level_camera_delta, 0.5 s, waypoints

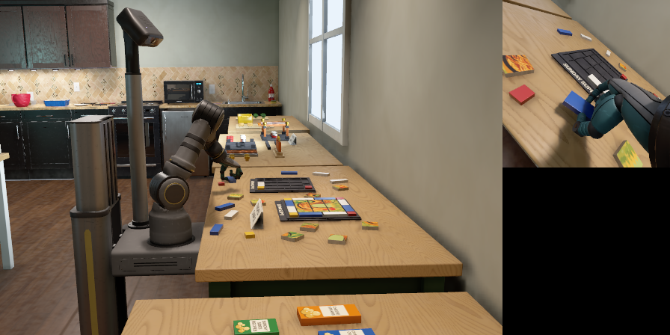R -86 437 1993, -6 97 23, 97 0 23, 12, tips 14 22 90, 15 56 92, 5 38 53. Base. Camera 476, 0 19 98, 100 1 0

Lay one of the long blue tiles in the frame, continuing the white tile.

R577492563501518500488t500505498i501496498m500500500 B498499500
